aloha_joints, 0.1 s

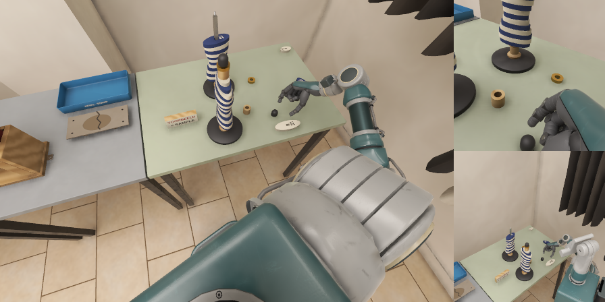R joints -18 41 45 88 83 -79 -20, 365 -498 95, 5 48 -87, 100 -9 1, 37, tips 15 11 124, 15 82 125, 6 43 74, -10 40 66, -21 39 59. Torso joints 711. Base. Head -34 63. Camera 103 -41 652, 37 -25 -89, -57 -82 0
[-0.311, 0.716, 0.787, 1.528, 1.443, -1.377, -0.355, 0.38, 0.015, 0.011, 0.124, 0.015, 0.082, 0.125, 0.006, 0.043, 0.074, -0.010, 0.040, 0.066, -0.021, 0.039, 0.059, 0.711, 0.000, 0.000, 0.000, -0.601, 1.101]

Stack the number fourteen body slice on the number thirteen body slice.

[-0.376, 0.656, 0.832, 1.503, 1.450, -1.369, -0.460, 0.38, 0.015, 0.011, 0.124, 0.015, 0.082, 0.125, 0.006, 0.043, 0.074, -0.010, 0.040, 0.066, -0.021, 0.039, 0.060, 0.711, 0.000, 0.000, 0.000, -0.601, 1.100]
